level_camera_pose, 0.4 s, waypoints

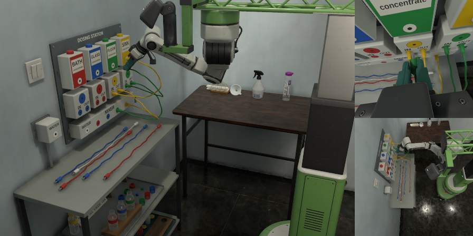R -261 488 1758, -62 75 24, 36 0 93, 14. Base. Camera 842, -1 40 91, 100 2 0
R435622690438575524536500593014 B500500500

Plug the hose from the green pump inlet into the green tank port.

R426619694439574527540499592000
